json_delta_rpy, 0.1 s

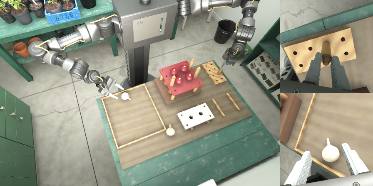R 385 -304 135, 29 58 -76, 54 -76 -37, 58. L 435 454 124, 0 0 -100, 87 -49 0, 19. Base. Camera 910 -359 1068, -45 17 -88, 36 93 0

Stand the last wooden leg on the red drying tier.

{"left": {"grip": 0.00}}
